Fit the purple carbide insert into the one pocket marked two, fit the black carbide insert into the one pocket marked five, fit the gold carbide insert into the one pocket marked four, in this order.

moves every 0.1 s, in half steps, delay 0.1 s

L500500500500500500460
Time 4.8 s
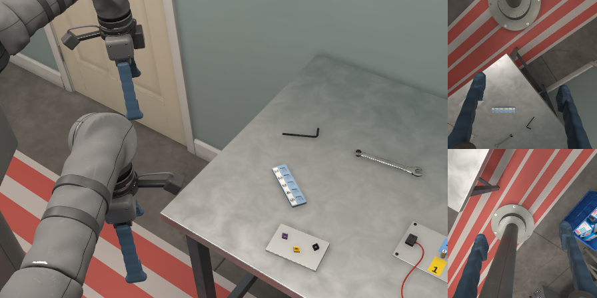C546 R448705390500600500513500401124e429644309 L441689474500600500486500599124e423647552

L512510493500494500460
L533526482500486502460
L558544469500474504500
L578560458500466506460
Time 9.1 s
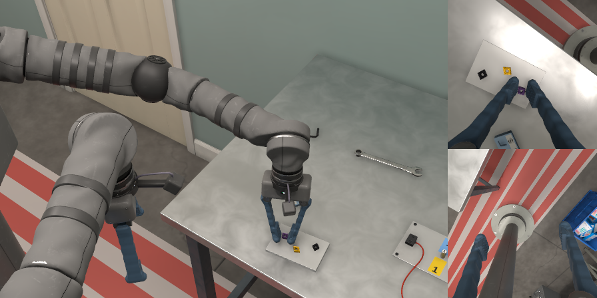C546 R448705390500600500513500401124e429644309 L517762430496598481402500521011e450689488

hold
L502482504500498500500
L501464514500496500500
L506460542500486500500
L508474575500476500500
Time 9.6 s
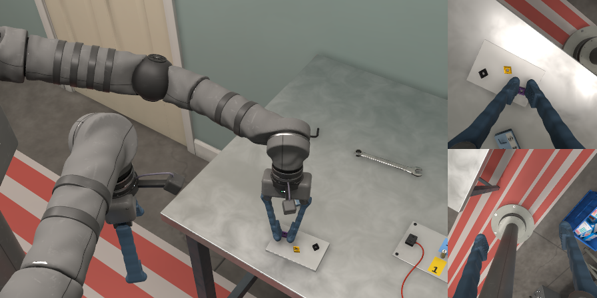C546 R448705390500600500513500401124e429644309 L517759431496598481402500520011e450688489

L512490607500466500500e483510583
L513498623500462500500
L515502631500458502500
L515504633500458502500
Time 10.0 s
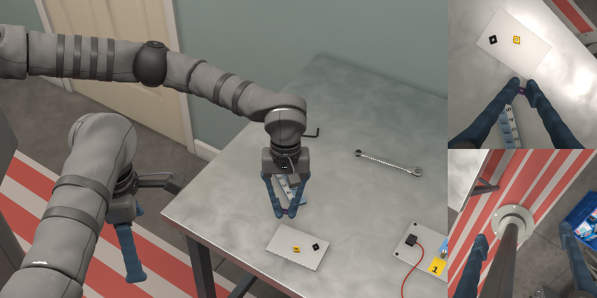C546 R448705390500600500513500401124e429644309 L519756446500598481400500503011e448689503

L515504627500460502500
L512508617500462500500
L509518589500470500500
L507526558500478500500
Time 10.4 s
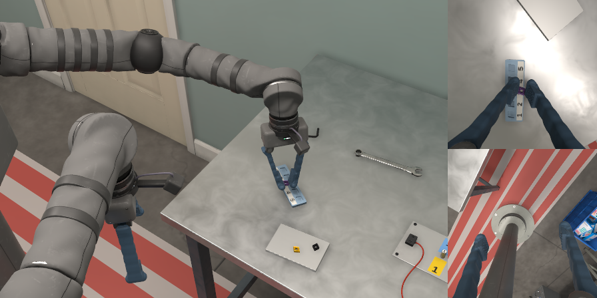C546 R448705390500600500513500401124e429644309 L522757468504598481402500479011e444689516

L504522528
hold
L500504504
hold
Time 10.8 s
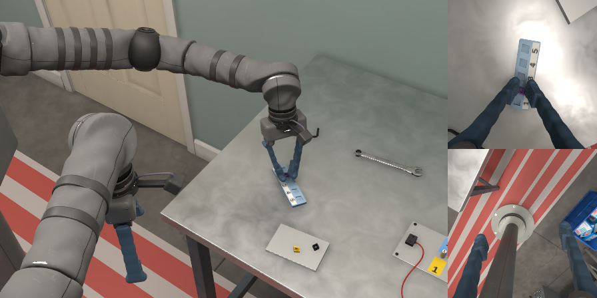C546 R448705390500600500513500401124e429644309 L522760475505598481405499470011e442691519

hold
L504504502
L506508502502498500500
L506508502
L504506500
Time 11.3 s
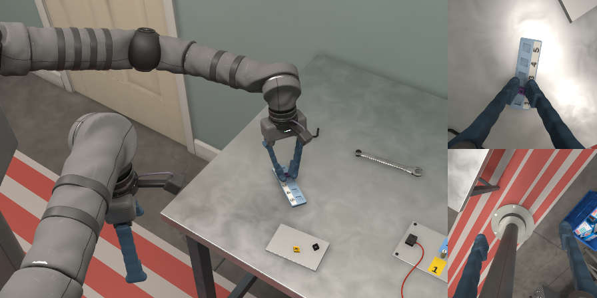C546 R448705390500600500513500401124e429644309 L523761476505598482405500470011e442691518

hold
hold
hold
L500500500498500498500
L500500498496502498500
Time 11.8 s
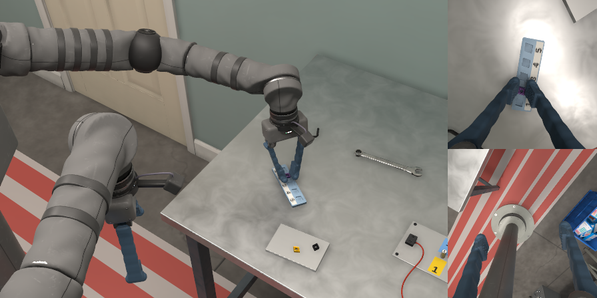C546 R448705390500600500513500401124e429644309 L523762476505598482405500469011e442691518

hold
hold
hold
L500498502502500502500
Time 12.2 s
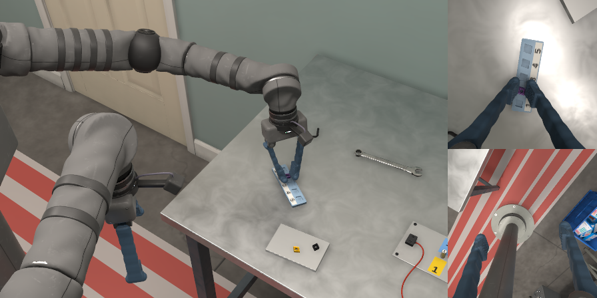C546 R448705390500600500513500401124e429644309 L523762475506598481405500470011e442692519

L500496502506500502500
hold
hold
L500502500
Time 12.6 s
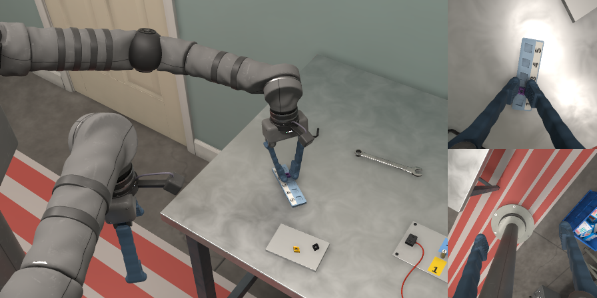C546 R448705390500600500513500401124e429644309 L523761476505598483405500470011e442691518

hold
hold
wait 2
L500500498498500500500
L500500500496500498500
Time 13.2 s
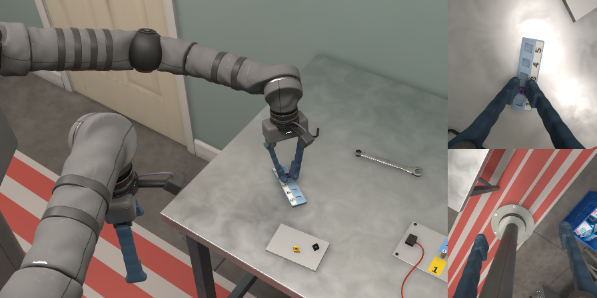C546 R448705390500600500513500401124e429644309 L523762476505598483405500470011e443691518

L500500500
hold
hold
L500500500500498500505
